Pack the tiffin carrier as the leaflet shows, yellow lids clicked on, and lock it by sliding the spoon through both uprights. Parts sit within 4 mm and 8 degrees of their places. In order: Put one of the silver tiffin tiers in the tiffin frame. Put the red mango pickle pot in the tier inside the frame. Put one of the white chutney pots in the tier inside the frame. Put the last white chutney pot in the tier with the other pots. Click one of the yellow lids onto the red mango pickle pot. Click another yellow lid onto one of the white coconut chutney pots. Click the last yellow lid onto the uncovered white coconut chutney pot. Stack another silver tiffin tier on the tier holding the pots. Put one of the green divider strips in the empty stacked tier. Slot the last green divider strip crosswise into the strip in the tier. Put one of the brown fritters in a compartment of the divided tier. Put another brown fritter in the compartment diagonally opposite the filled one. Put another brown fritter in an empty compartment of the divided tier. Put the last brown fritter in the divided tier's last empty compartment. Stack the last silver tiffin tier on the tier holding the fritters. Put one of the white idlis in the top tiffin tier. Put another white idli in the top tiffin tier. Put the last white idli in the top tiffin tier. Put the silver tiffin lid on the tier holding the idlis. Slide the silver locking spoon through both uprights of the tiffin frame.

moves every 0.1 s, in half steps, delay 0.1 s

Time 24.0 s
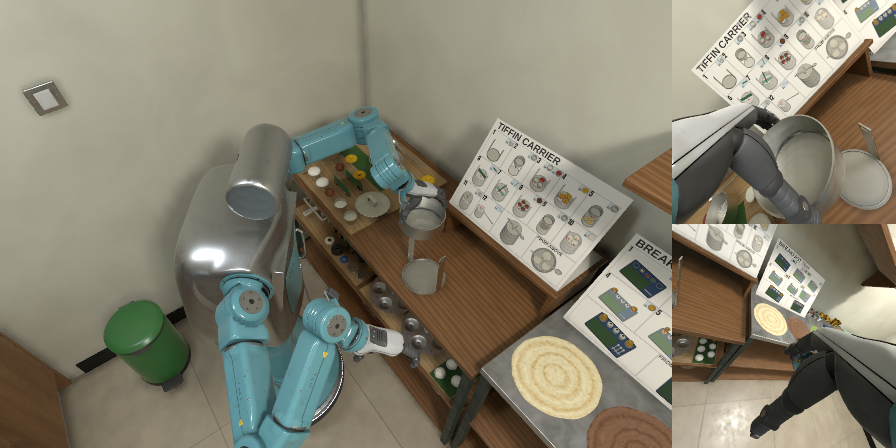C548 R507722351500600500600500495096t515488623i521606624m504606625e448712300 L543734460501600497409499458096t515524617i521384618m504385620e506697523

L508514464e507482472
L504508486
L500500497
L499498501500502500500
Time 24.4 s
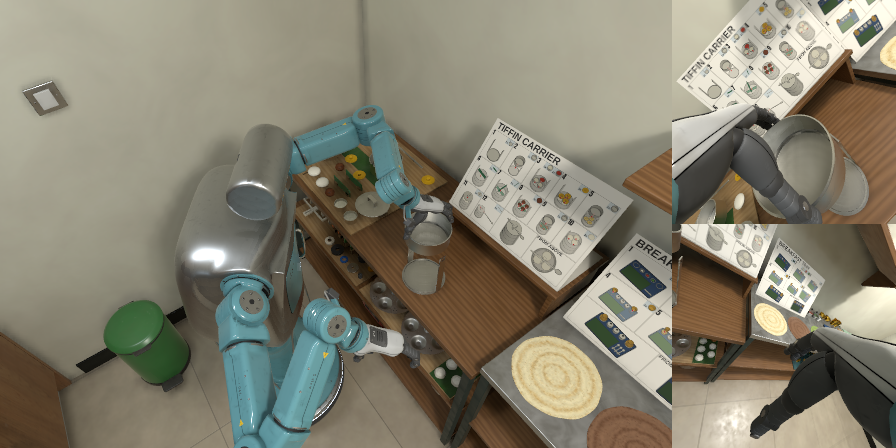C548 R507722351500600500600500495096t515488623i521606624m504606625e449712300 L545736451501600497408500460096t515524617i521384618m504385620e508692515

hold
L500500500
L500506500499500499500
L501516501497500497500
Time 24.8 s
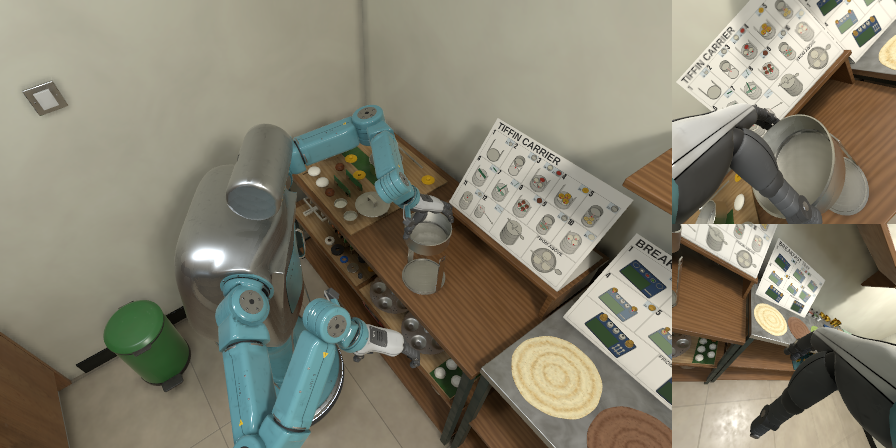C548 R507722351500600500600500495096t515488623i521606624m504606625e448712300 L544736451501600497408500461096t515524617i521384618m504385620e508692515

L503524503497500497500
L503526503
L501526501
L500528500
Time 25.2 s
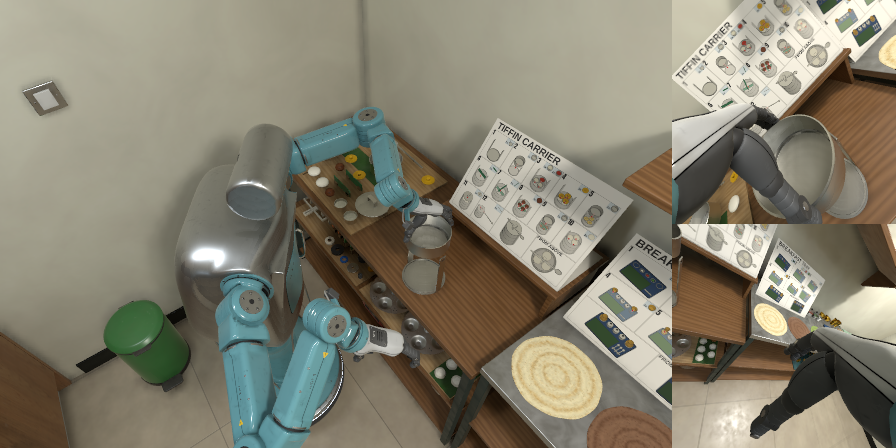C548 R507722351500600500600500495096t515488623i521606624m504606625e448712300 L545741452503600495408501461096t515524617i521384618m504385620e508695516

L500538500
L500552500
L500562500t499478507m502510502e501528501
L500568500e501530499
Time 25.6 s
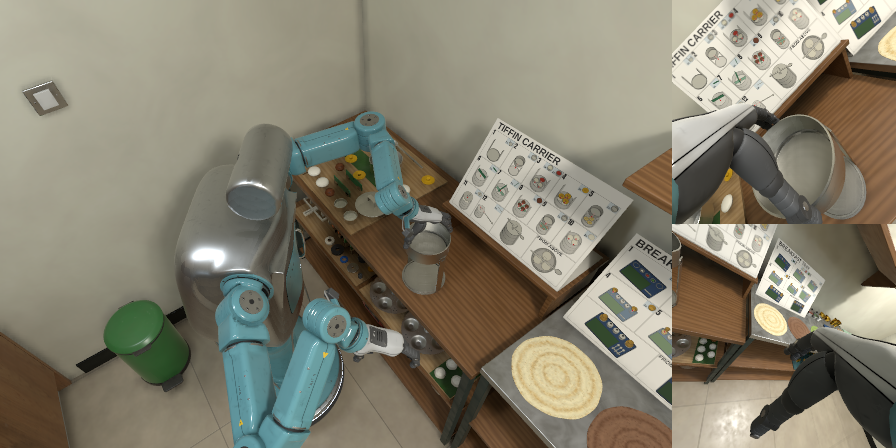C548 R507722351500600500600500495096t515488623i521606624m504606625e448712300 L545749452503600495408501461096t515524617i521384618m504385620e508700516

L500570500e501534499
L500572500e500538497
L499572499e499538496
L497570500e499538496
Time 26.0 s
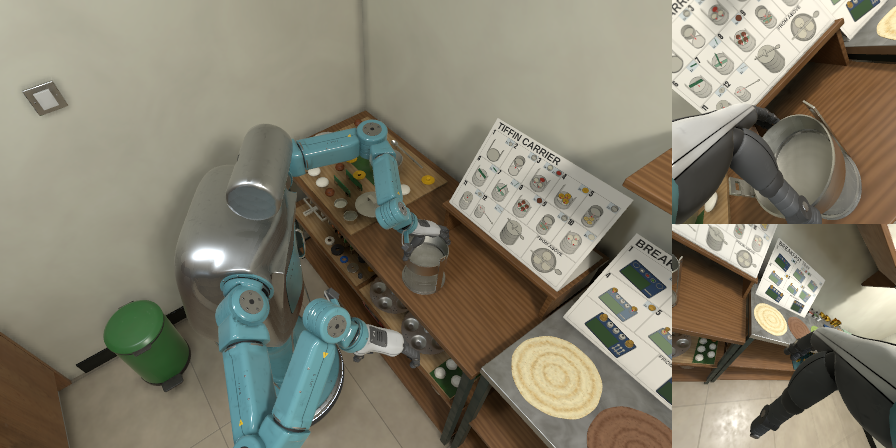C548 R507722351500600500600500495096t515488623i521606624m504606625e448712300 L545764452503600495408501461096t515524617i522384618m505385620e509707516

L500566500499502499500e499536496
L500560500e497532497
L500546500e498524494
L500530500
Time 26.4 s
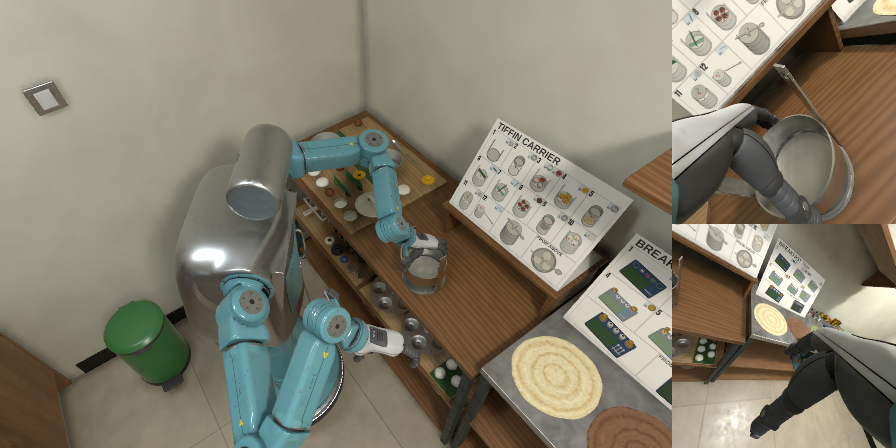C548 R507722351500600500600500495096t515488623i521606624m504606625e448712300 L545779451503600495408501461096t515524617i522384618m505385620e508715515

L500522500
R500500500 L500516500
L500512500
Lt501478507m500510502
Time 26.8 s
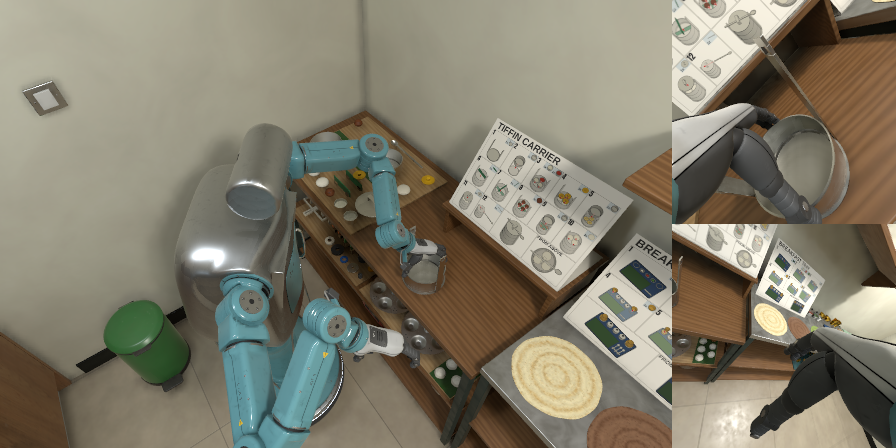C548 R507722351500600500600500495096t515488623i521606624m504606625e448712300 L545784451503600495408501461096t515524617i522384618m505385620e508718514

hold
hold
Lt501489505i499510504m500505501
Lt499500500i501500500m501500500
Lt497500499i500499499m500499499
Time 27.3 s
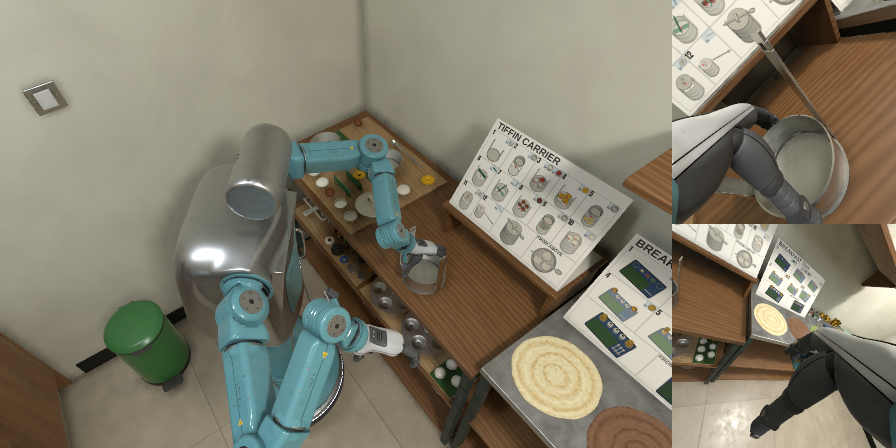C548 R507722351500600500600500495096t515488623i521606624m504606625e448712300 L545785451503600494408501461096t515525617i522383618m504384620e508718514

Lt499501499i500499499m500498499
Lt500502498i500499499m500499498
Lt498503498i500498499m500498498
Lt498508493i500492493m500491493
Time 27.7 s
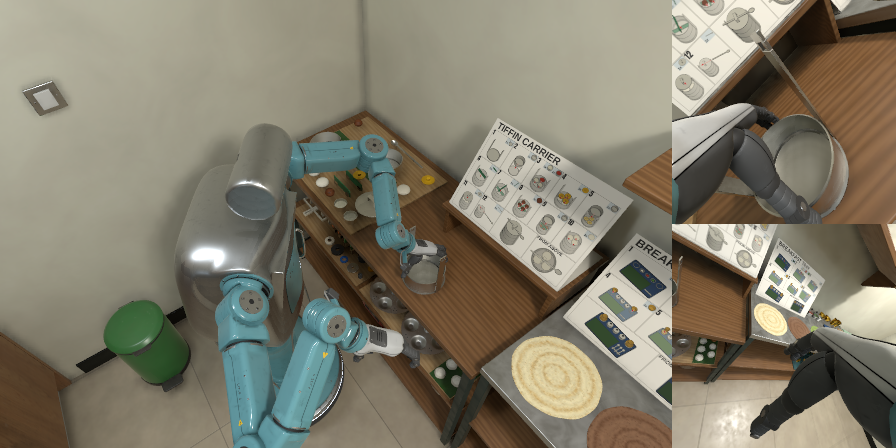C548 R507722351500600500600500495096t515488623i521606624m504606625e448712300 L545785451503600494408501461096t515527615i522380616m504382618e508718514

Lt501509491i499492493m500491493
Lt502504496i499495495
hold
L500494500
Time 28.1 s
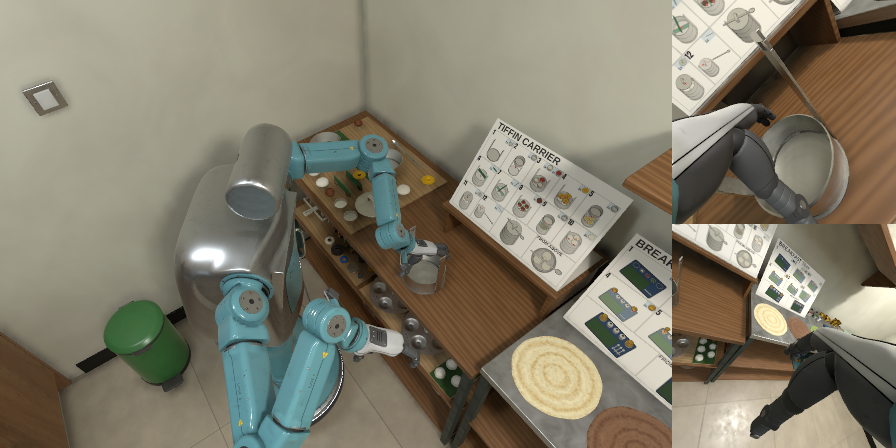C548 R507722351500600500600500495096t515488623i521606624m504606625e448712300 L545785451503600495408501461096t514535607i521373610m504373612e508718514

L500486500
L500468500
L500444500
L500418500e504452507
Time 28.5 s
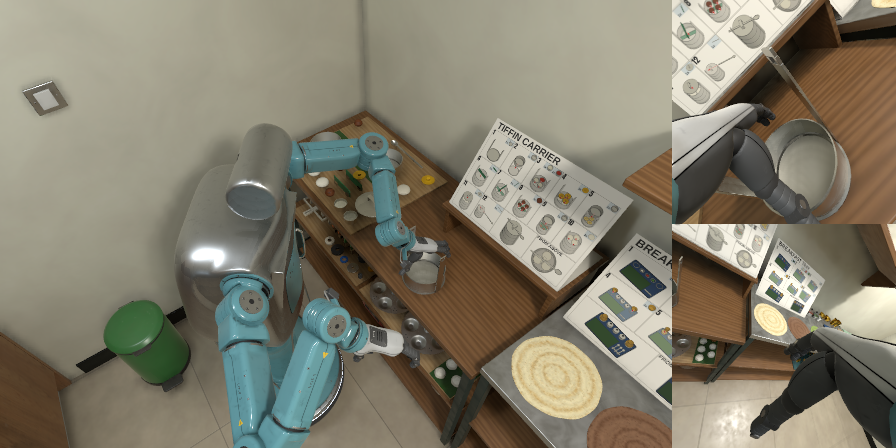C548 R507722351500600500600500495096t515488623i521606624m504606625e448712300 L545780451503600494408501461096t515534609i521373610m504372611e508717515

L500398500e504440504
L499390499e501440504
L500392500e500444503
L500406500e499450501
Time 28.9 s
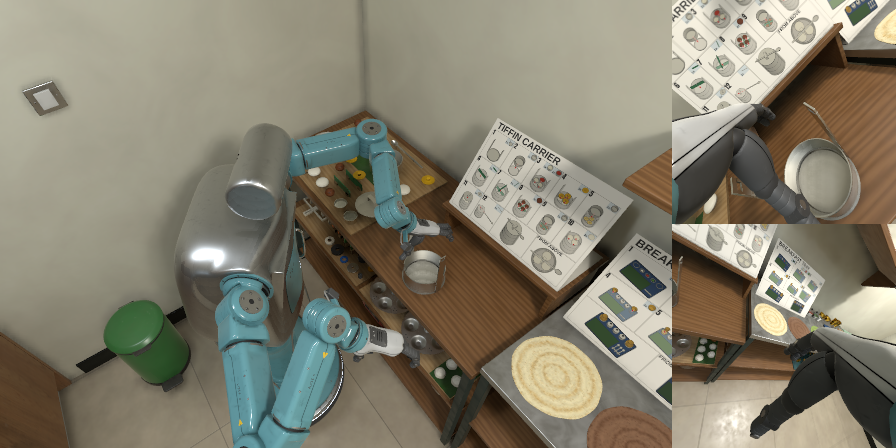C548 R507722351500600500600500495096t515488623i521606624m504606625e448712300 L545761451504600494408501462096t515534609i521373609m504372611e508705516

L500428500
L500454500
hold
hold
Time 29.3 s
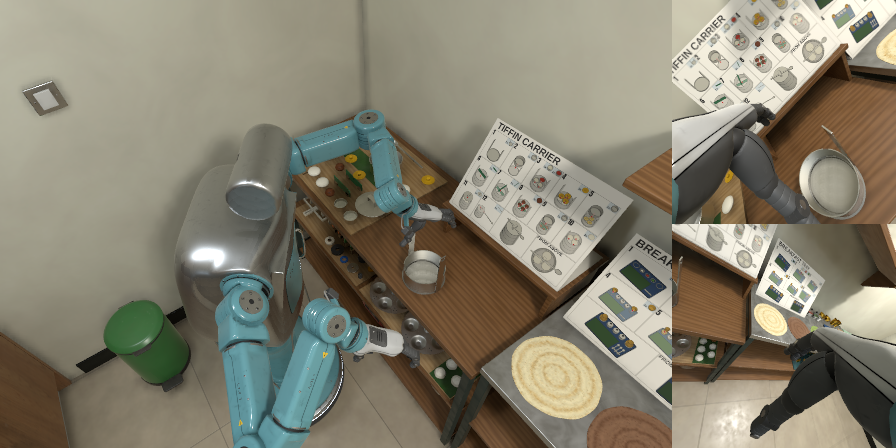C548 R507722351500600500600500495096t515488623i521606624m504606625e448712300 L545745451503600494408501461096t515534609i521373609m504372611e508697517

L500500500
hold
Lt500499501i500501501m500501500
Lt500495504i498506505m500515504
Lt503489509i496513510m500557499
Lt501483512i495520513m501572479
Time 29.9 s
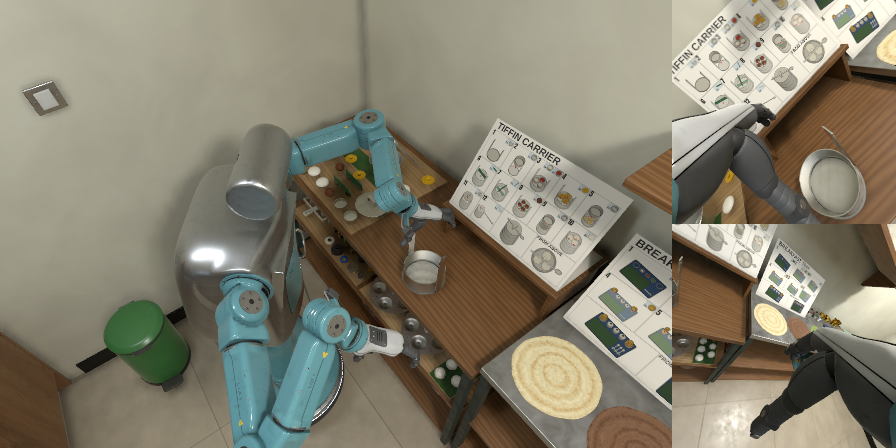C548 R507722351500600500600500495096t515488623i521606624m504606625e448712300 L545745451503600495408501461096t515533610i521375611m504377612e508697517

Lt499483510m502560459
Lt501489505m502528466
Lt499495502
Lm500502495
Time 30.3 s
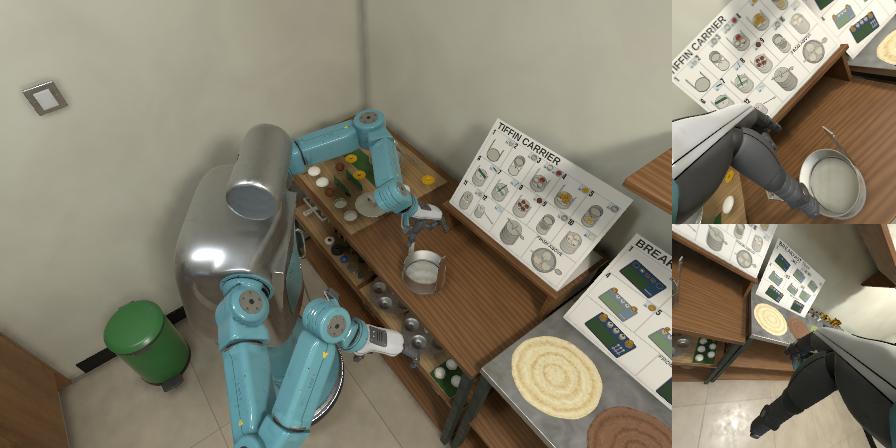C548 R507722351500600500600500495096t515488623i521606624m504606625e448712300 L545745451503600495408501461074t516514623i516395624m506454579e508697517

hold
hold
L496500522t500494501i499506501
L491502550t500489501i499512501
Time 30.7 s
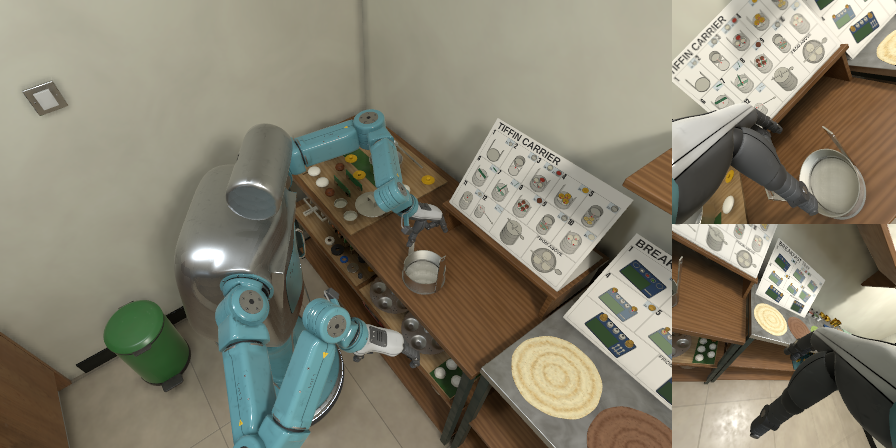C548 R507722351500600500600500495096t515488623i521606624m504606625e448712300 L545745452503600495408501462071t515512623i516396624m506456574e508697517

L487504579t500488501i500512500
L483506595t500487500i500507499e453504595
L478508605497502500500t500497500i500497499e439506600
L478508608t500489500i500507500m500500499e428506599
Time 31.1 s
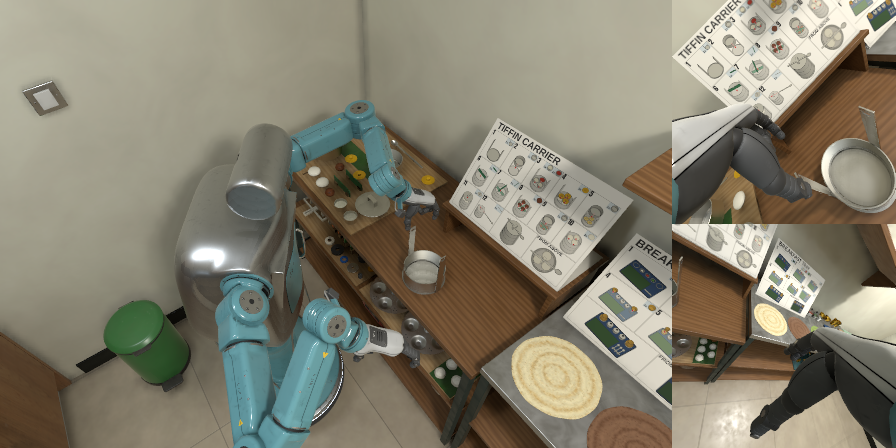C548 R507722351500600500600500495096t515488623i521606624m504606625e448712300 L542746469504600494408501462049t515497624i515410625m506456574e502698531

L479512609t500497500i500503500m501500500
L481512608499500499500t500493500i500506500
L479516609497502500500t500501500i500501500
L479516609497502500500t500501500
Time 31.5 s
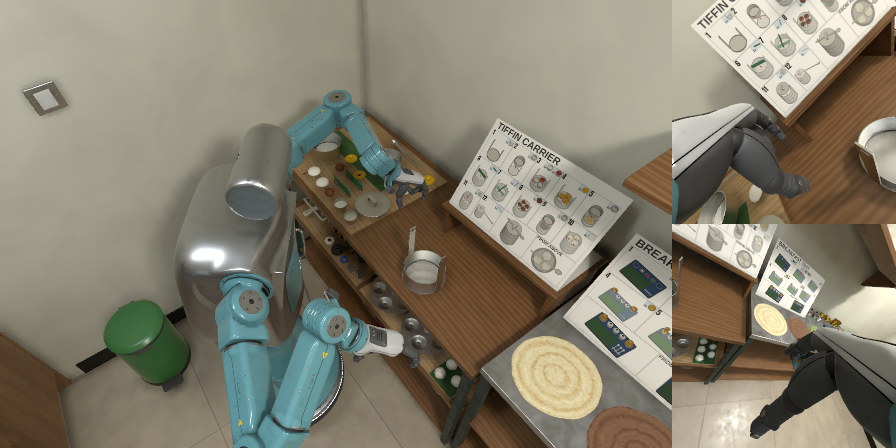C548 R507722351500600500600500495096t515488623i521606624m504606625e448712300 L537748492505600492407501463041t515491624i515414625m507456574e484701552

L479516609497502500500i500499500m499500500
L480518606
L480518606497502500500
L481520608
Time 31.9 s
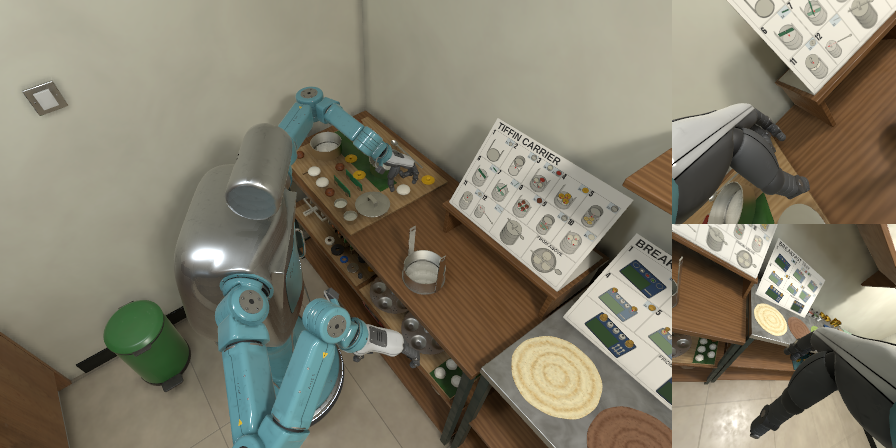C548 R507722351500600500600500495096t515488623i521606624m504606625e448712300 L533752515504599490407501464043t515493624i515414625m506456574e461704565

L481520608499500499500
L480522606497500500500
L480524606496502498500e422504505
L480524606e433510500
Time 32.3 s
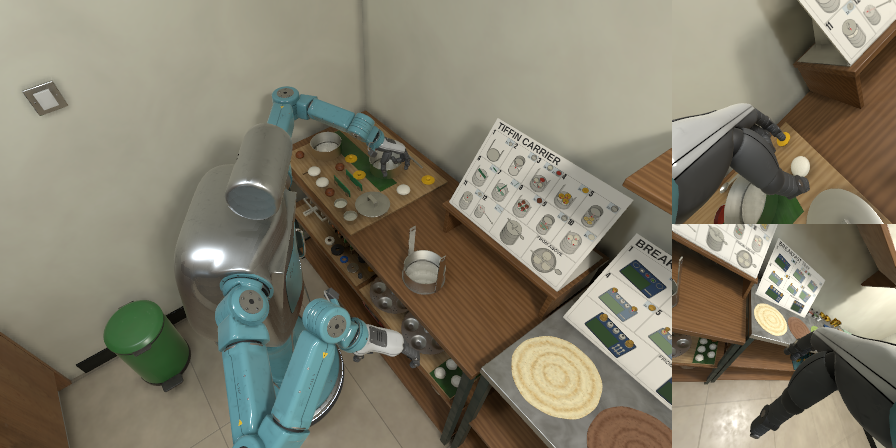C548 R507722351500600500600500495096t515488623i521606624m504606625e448712300 L529756538505599488406500465043t515493624i515414625m506456574e440704569

L480526606499502499500
L480526606497502500500
L480528606497502500500
L481528605
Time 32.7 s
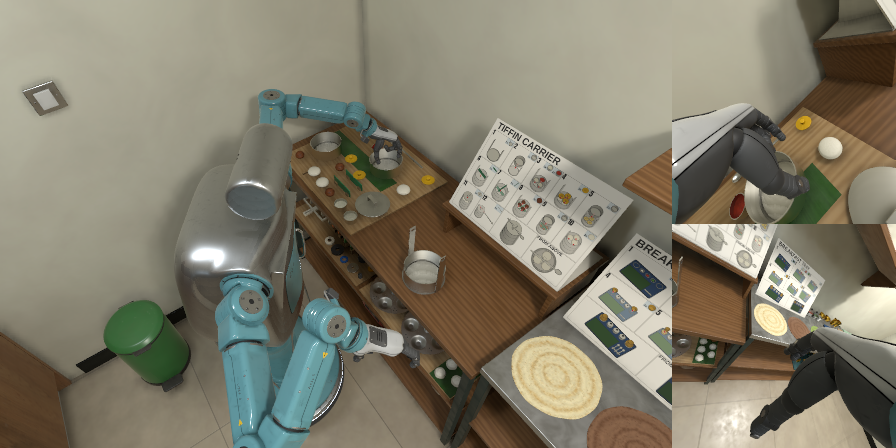C548 R507722351500600500600500495096t515488623i521606624m504606625e448712300 L525762561505599485406500467043t515493624i515414625m506456574e428705569

L481532605499502499500
L480532604
L480532604499502499500e510512502
L481532602e522516504
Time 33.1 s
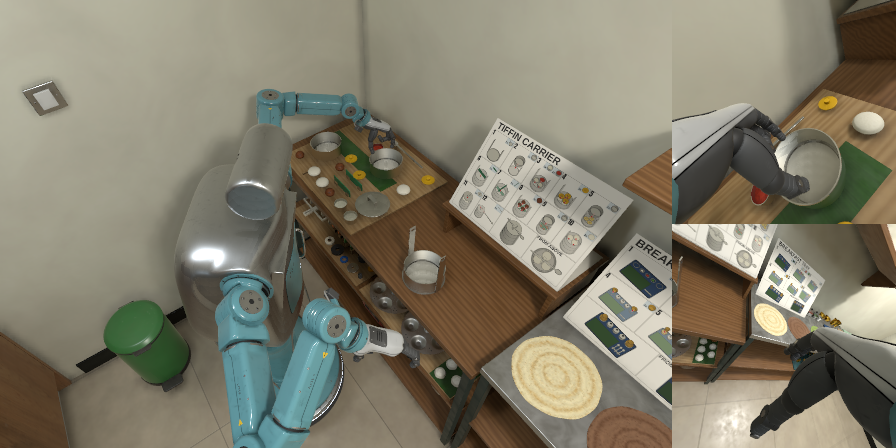C548 R507722351500600500600500495096t515488623i521606624m504606625e448712300 L520769584506598484405500468043t515493624i515414625m506456574e426705568

L481534599499502501500e531512505
L482536594
L486528574500500500500
L491518553
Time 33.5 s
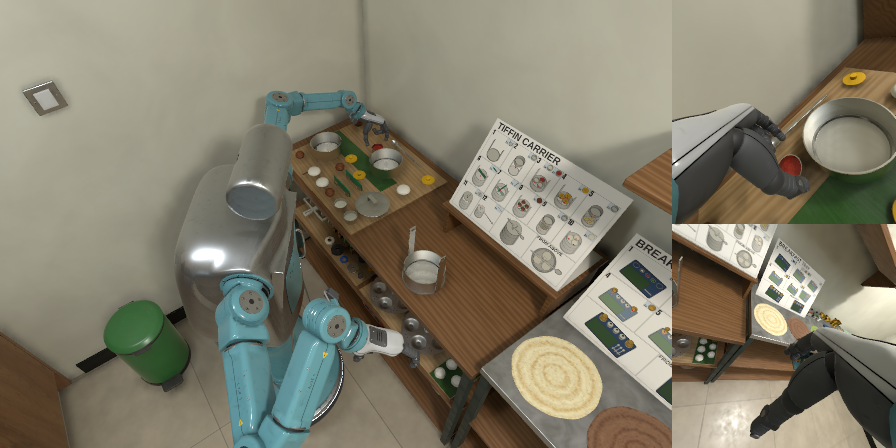C548 R507722351500600500600500495096t515488623i521606624m504606625e448712300 L516776604505598482405499469043t515493624i515414625m506456574e432708569

L496510528501500499500
hold
hold
hold
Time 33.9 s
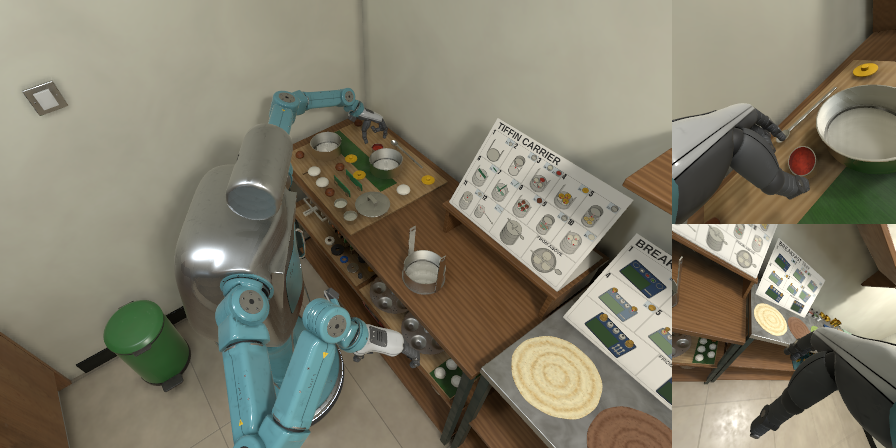C548 R507722351500600500600500495096t515488623i521606624m504606625e448712300 L516778609506598482405500469043t515493624i515414625m506456574e437708569

L507518496
L513536491
L512542492
L506538495
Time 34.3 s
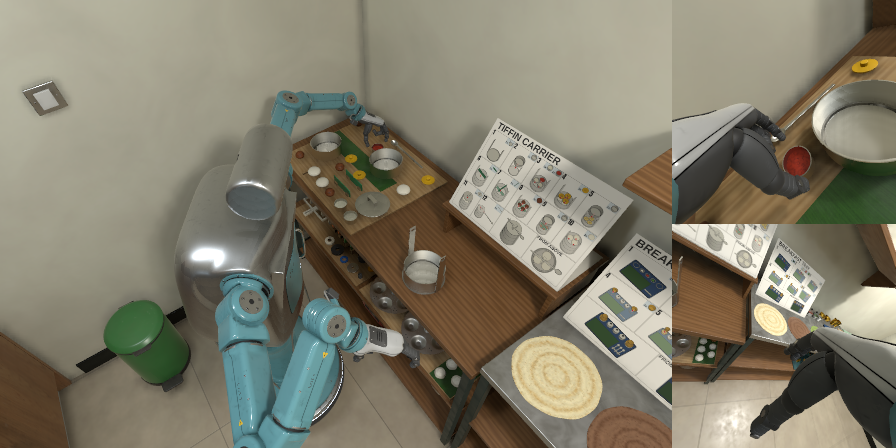C548 R507722351500600500600500495096t515488623i521606624m504606625e448712300 L517782608506598482405500469043t515493624i515414625m506456574e439708569

L503532497500500500500
L501526499
L500516500
hold
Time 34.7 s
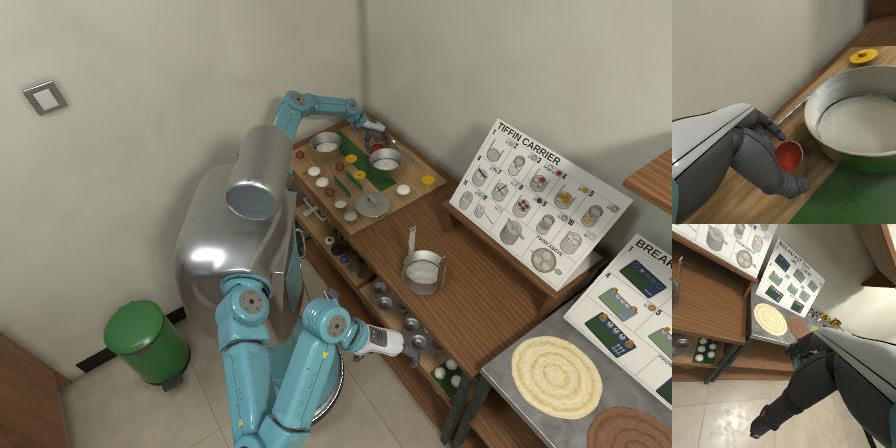C548 R507722351500600500600500495096t515488623i521606624m504606625e448712300 L518789607506598482405500469043t515493624i515414625m506456574e444709569

hold
hold
Lt500495500i500505500
Lt500489500i500511500
Lt500489500i500512500
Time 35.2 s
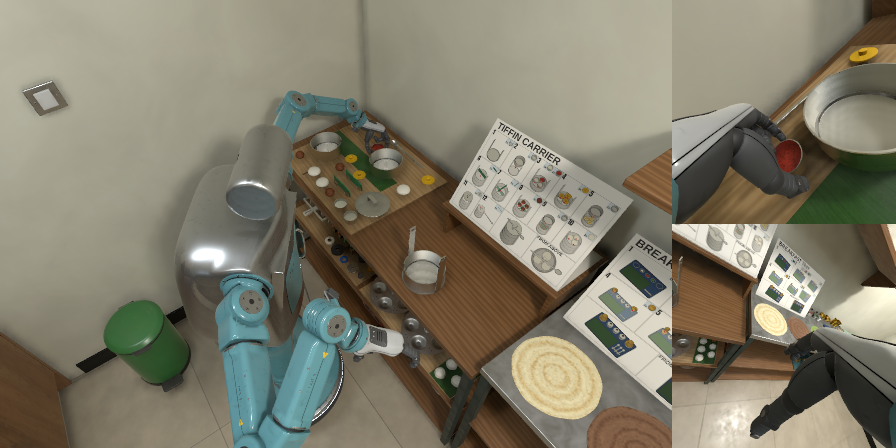C548 R507722351500600500600500495096t515488623i521606624m504606625e448712300 L518789607506598482405500469039t515490624i515417625m506456574e445709569

Lt500499500i500501500
Lt500498500i500504500m500500499
Lt501492499i501509499m501500497
Lt501487498i502514498
Li501512498m500500497
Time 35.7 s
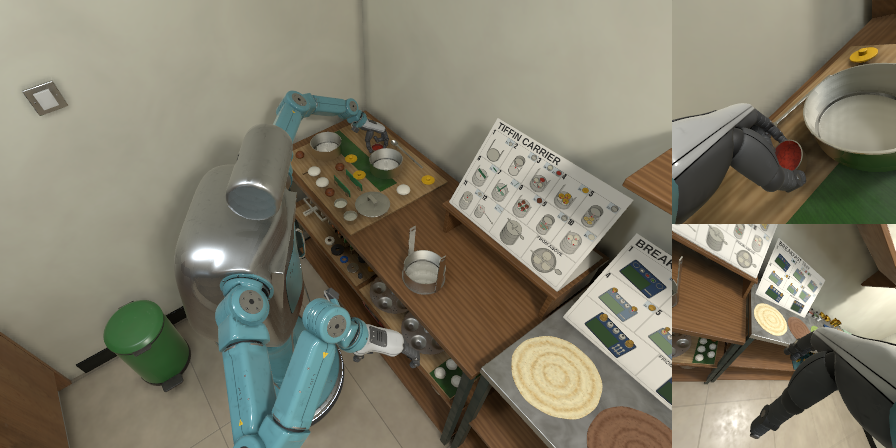C548 R507722351500600500600500495096t515488623i521606624m504606625e448712300 L518789607506598482405500469028t515484624i515425626m506456573e445709569

L500494500t500486498i501514497m500500497
L500482500m500500497
L502462496500502500500m500500497
L502438490t501486498m500500497
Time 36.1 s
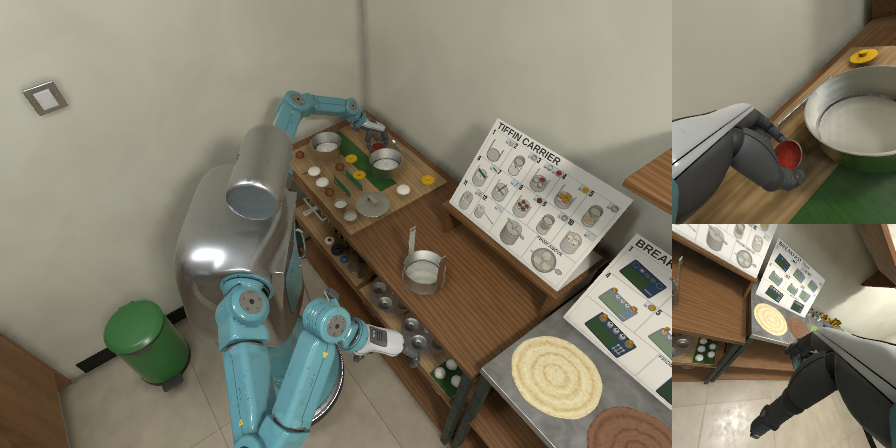C548 R507722351500600500600500495096t515488623i521606624m504606625e448712300 L518787607506598482405500469027t515483624i515426625m506456569e443709569

L507420475497506500500
L510416451499512501500m500500497
L516424427500518500500
L519436413500520500500
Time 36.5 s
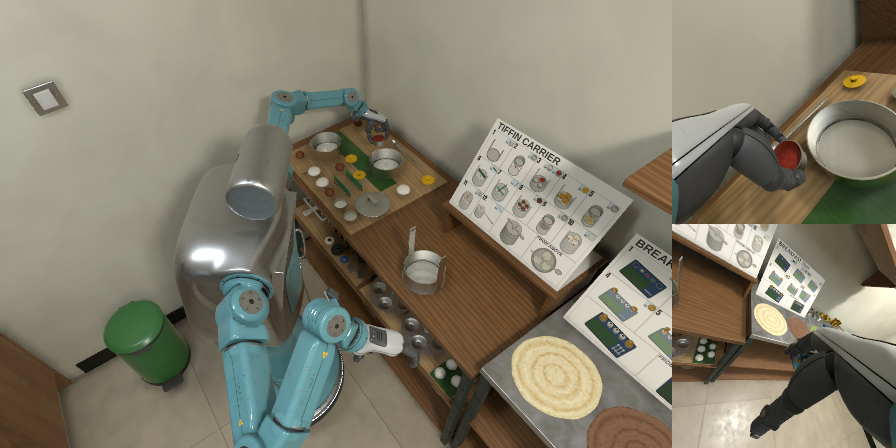C548 R507722351500600500600500495096t515488623i521606624m504606625e448712300 L519772601505598481404500474027t515483624i515426625m506456566e435708569

L520448405500524500500m500499498
L521456401500526500500
L523462397500526500500
L523468394497528500500
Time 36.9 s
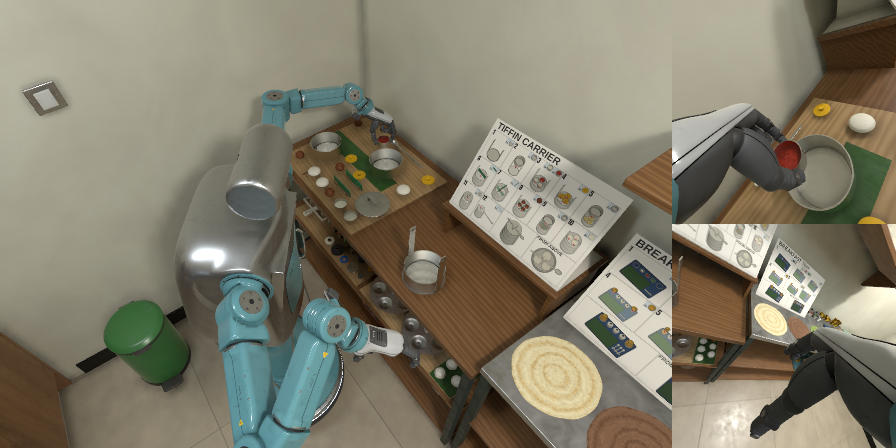C548 R507722351500600500600500495096t515488623i521606624m504606625e448712300 L523760582502598482401500490027t515483624i515426625m506455563e430706569

L525472392497530500500
L525474392499530501500
L523478394499530501500
L523480394499530499500
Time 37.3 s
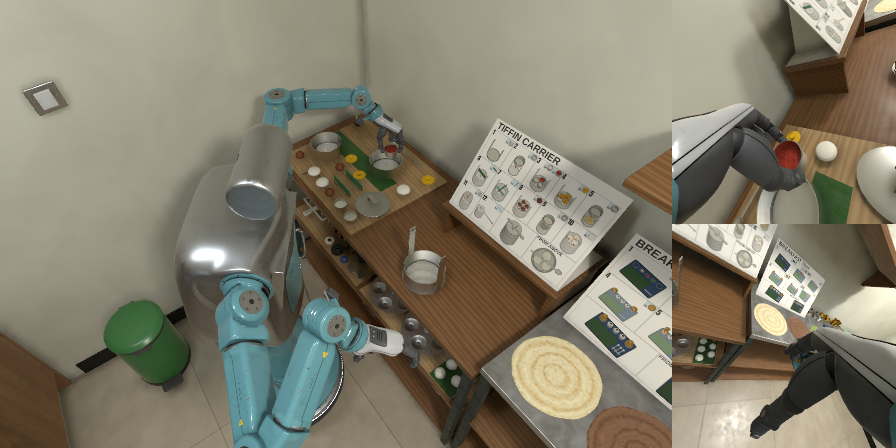C548 R507722351500600500600500495096t515488623i521606624m504606625e448712300 L528754559498598481401500511027t515483624i515426625m506455563e434705569

L523480391499530499500
L523480391500532500500
L525482392499532501500
L523484391499532501500
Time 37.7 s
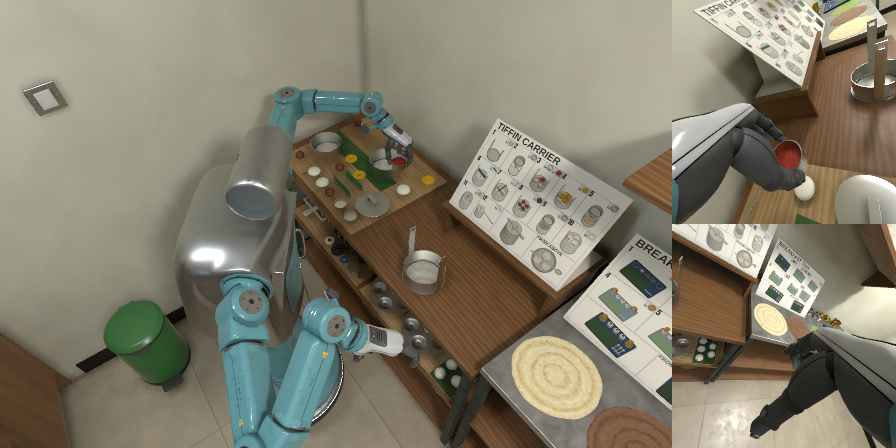C548 R507722351500600500600500495096t515488623i521606624m504606625e448712300 L533750536494598483406500533027t515483624i515426625m506455563e444704569

L525486390499530499500
L523486391499530499500e576488480
L523486391500530500500e577484475
L525486392500530500500e583486467
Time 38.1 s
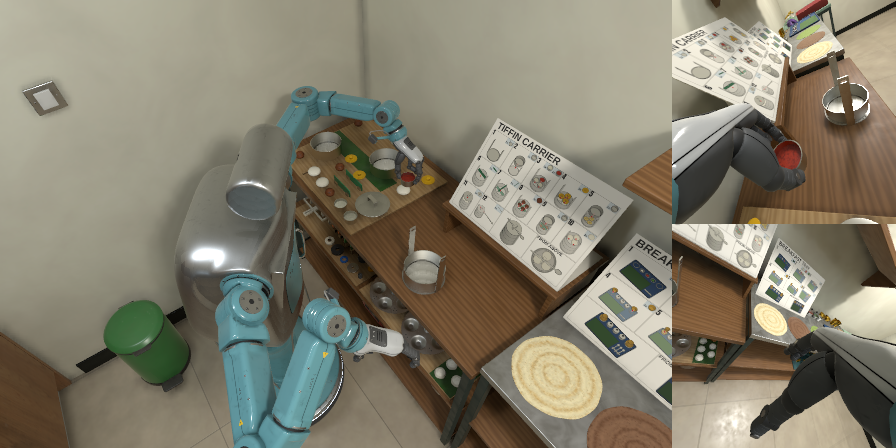C548 R507722351500600500600500495096t515488623i521606624m504606625e448712300 L538747512490598484416500554027t515483624i515426625m506455563e459703566

L523488391497528500500e585492460
L523488391499526499500e582492454
L525488390499526499500e581488447
L523490391500524500500
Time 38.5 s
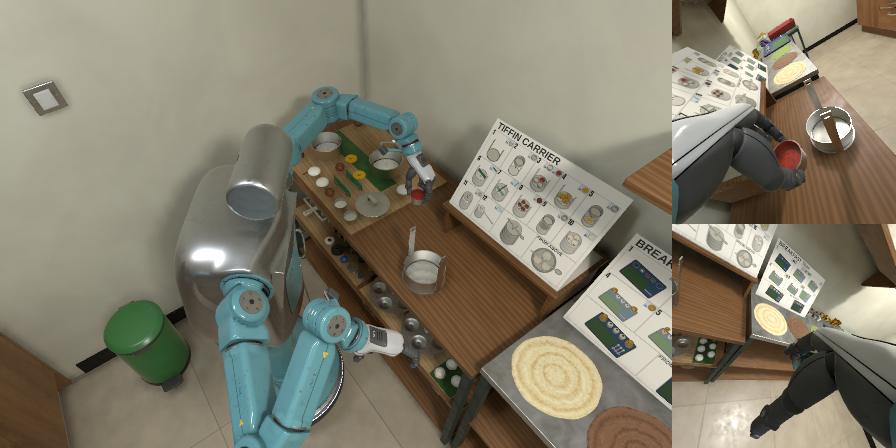C548 R507722351500600500600500495096t515488623i521606624m504606625e449712300 L543744489486598486429500570027t515483624i515426625m506455563e477701557

L523490394500522500500
L522490395499520499500
L518492409499516499500
L514494431499510499500
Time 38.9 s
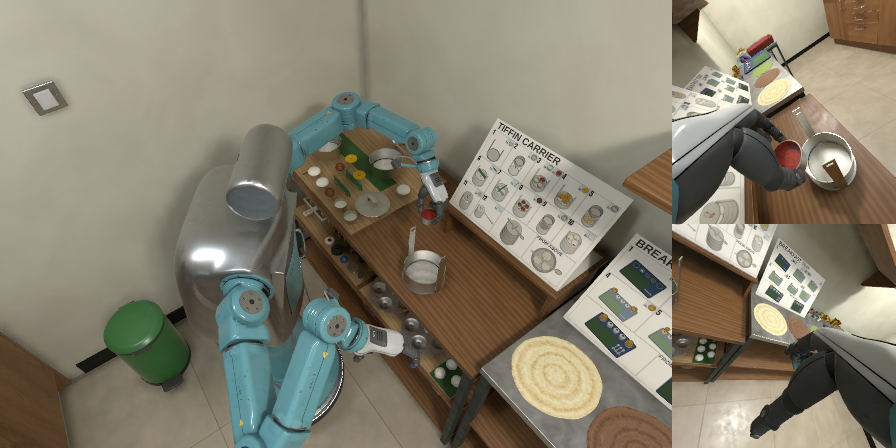C548 R507722351500600500600500495096t515488623i521606624m504606625e449712300 L548742466484598489442500582027t515483624i515426625m506455563e493699543

L510496457499506499500e523490466
Le508494488
hold
hold
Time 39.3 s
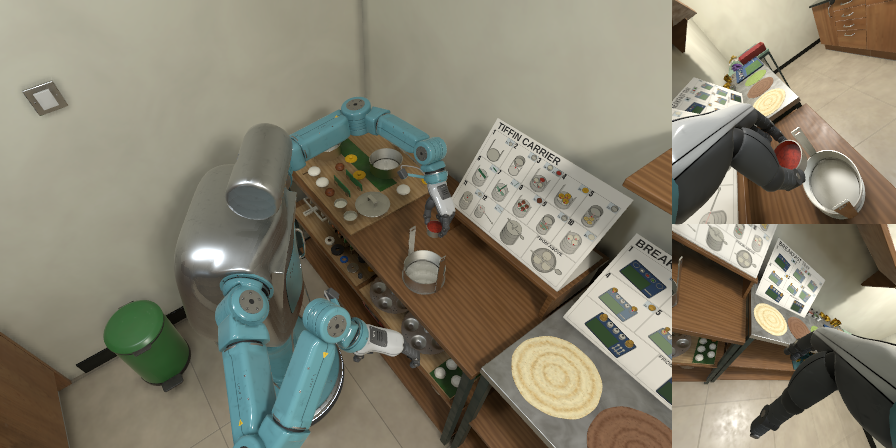C548 R507722351500600500600500495096t515488623i521606624m504606625e448712300 L550741456484598489447501585027t515483624i515426625m506455563e499698536

hold
hold
L501522499
L506546498501502501500
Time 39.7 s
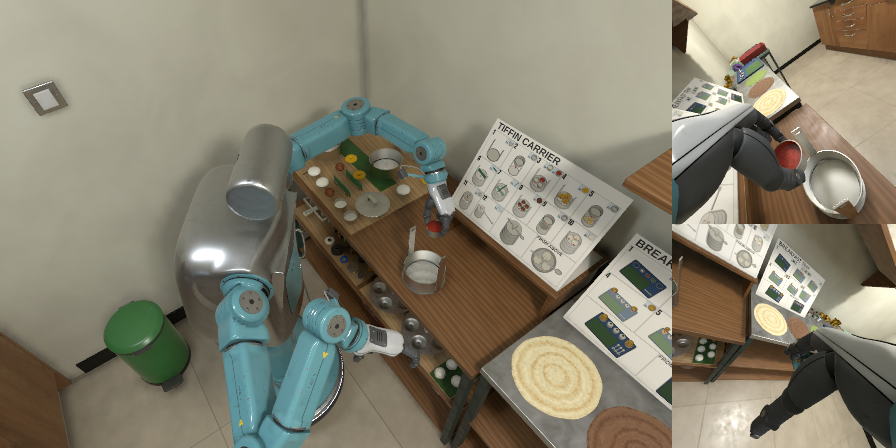C548 R507722351500600500600500495096t515488623i521606624m504606625e448712300 L550741456484598489447501585027t515483624i515426625m506455563e499698536

L506564498
L504574499
L501578499e503530495
L500578500e502528496
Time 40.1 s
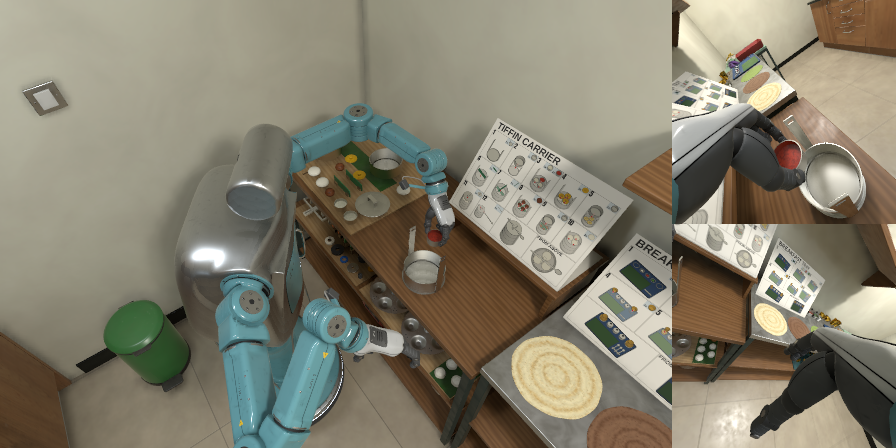C548 R507722351500600500600500495096t515488623i521606624m504606625e448712300 L551753455483598490447500585027t515483624i515426625m506455563e500704535

L500576500
L500578500
L500574500
L499572501
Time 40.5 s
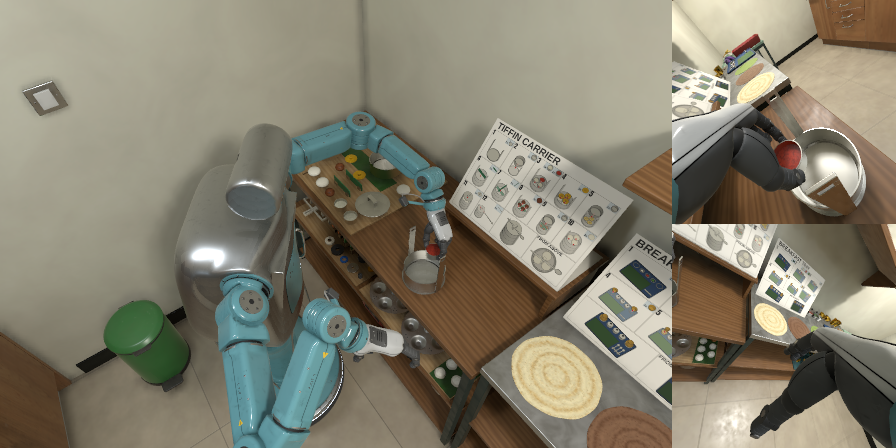C548 R507722351500600500600500495096t515488623i521606624m504606625e448712300 L551770455483598490447500585027t515483624i515426625m506455563e500711534

L500558500
L500542500
L500528500
L500522500e502504496
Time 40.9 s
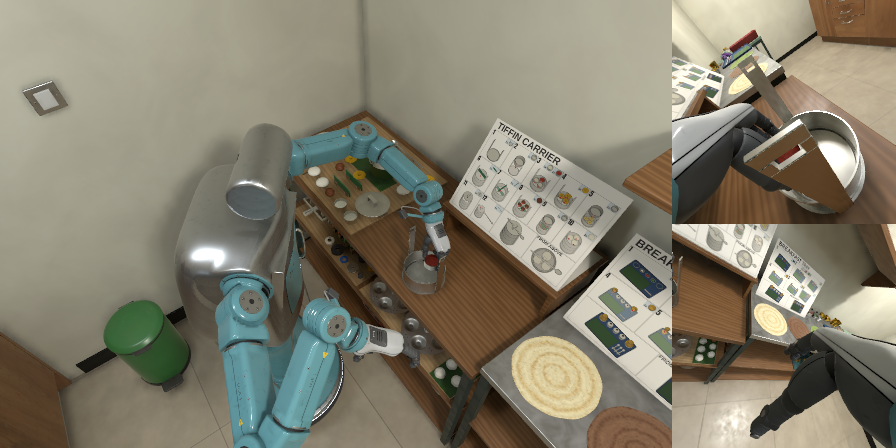C548 R507722351500600500600500495096t515488623i521606624m504606625e448712300 L551783455483598490447500585027t515483624i515426625m506455563e500718532

L500520500
L500518500
L500518500
L500516500
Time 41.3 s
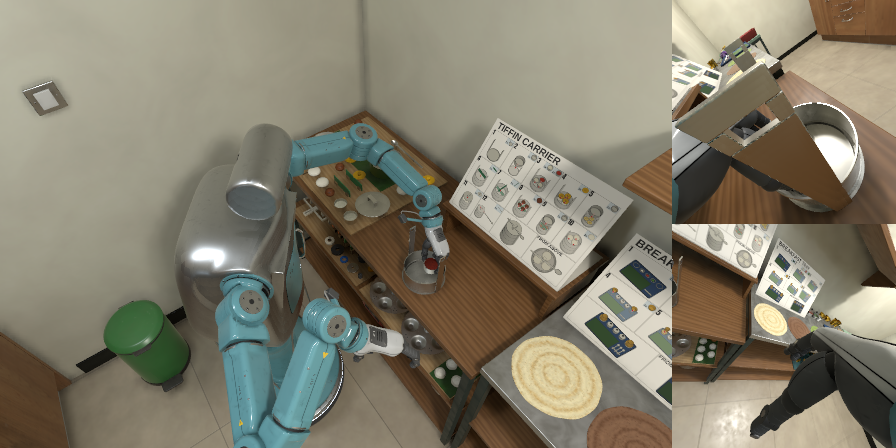C548 R507722351500600500600500495096t515488623i521606624m504606625e448712300 L551787455483598490447500585027t515483624i515426625m506455563e500720531

L500510500
hold
hold
Lt501489499i501510499
Lt500496500i500503500
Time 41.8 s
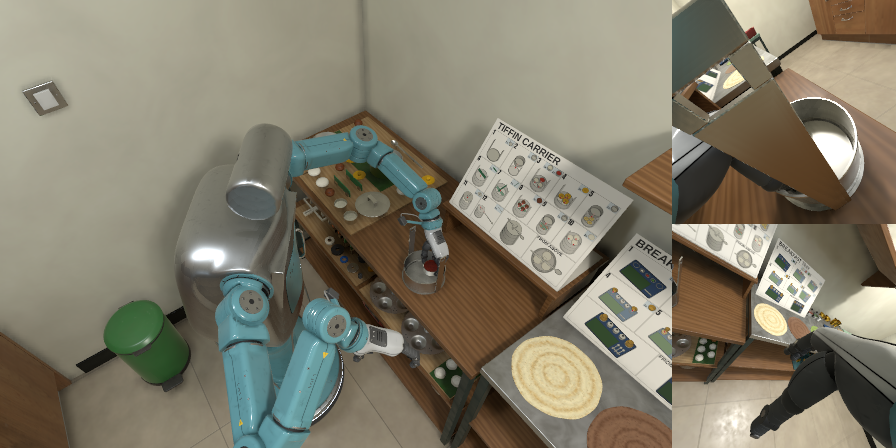C548 R507722351500600500600500495096t515488623i521606624m504606625e448712300 L551790455484598490447500585027t515483624i515426625m506455563e500721531

Lt500501500i500499500
Lt500502500
Lt500502500i500499500
Lt500502500i500498500
Lt500504500i500495500m500500502
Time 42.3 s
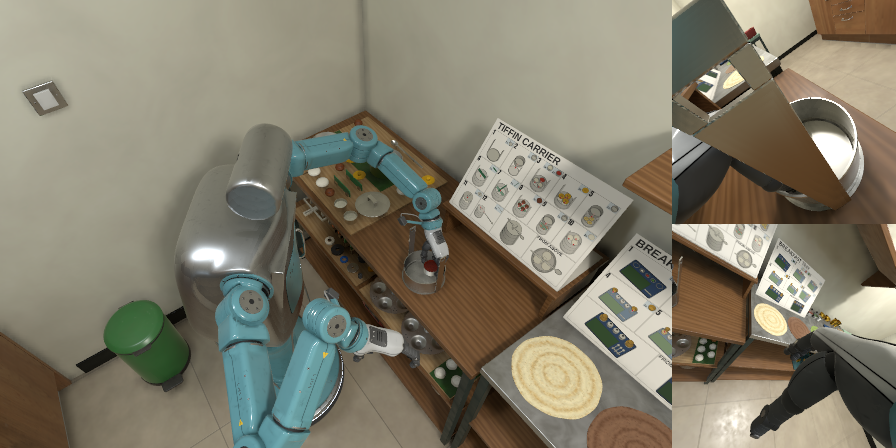C548 R507722351500600500600500495096t515488623i521606624m504606625e448712300 L551790455484598490447500585031t515485625i515424625m506455563e500721531

Li500495500m500501506
Lt500502500
Lm500500506
L500498500m500500506
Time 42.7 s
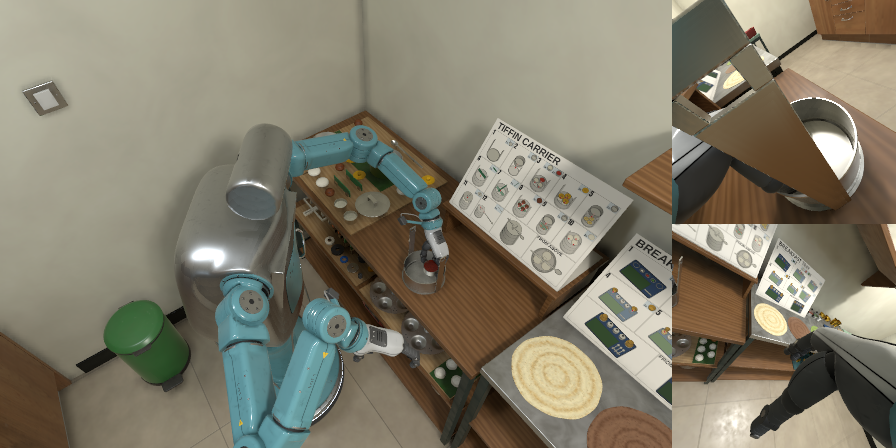C548 R507722351500600500600500495096t515488623i521606624m504606625e448712300 L551790455484598490447500585036t515489625i515419625m506456568e500721531

L500488500
L500474500
L500450500m500500501
L500424500
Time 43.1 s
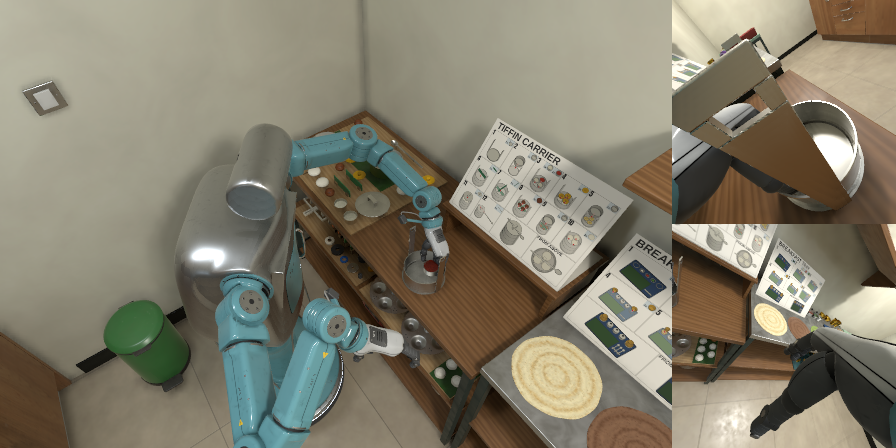C548 R507722351500600500600500495096t515488623i521606624m504606625e448712300 L551787455484598490447500585036t515489625i515418625m506456573e500720531

L500404500e501448513
L499394501e501442510
L493390507501504501500
L485392513500508503500
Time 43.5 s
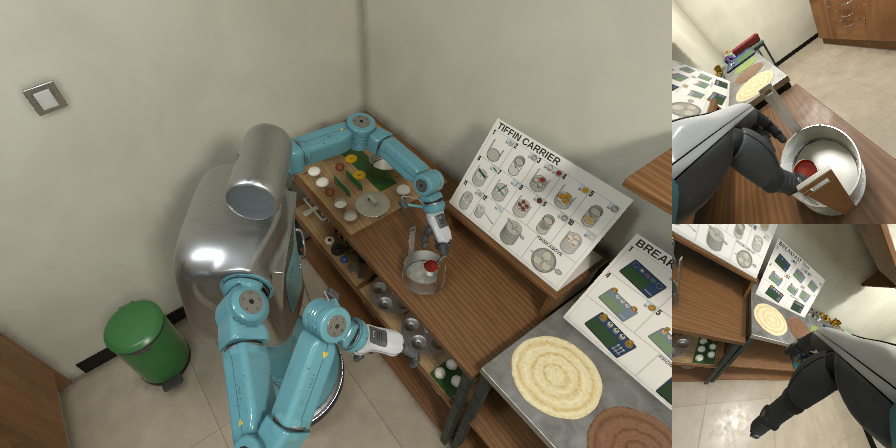C548 R507722351500600500600500495096t515488623i521606624m504606625e448712300 L551768455484598490447500585036t515489625i515418625m506456574e500710534

L474398525500512503500
L459408539500514503500
L443430553498516504500e459474550
L431456567498516504500e445486562
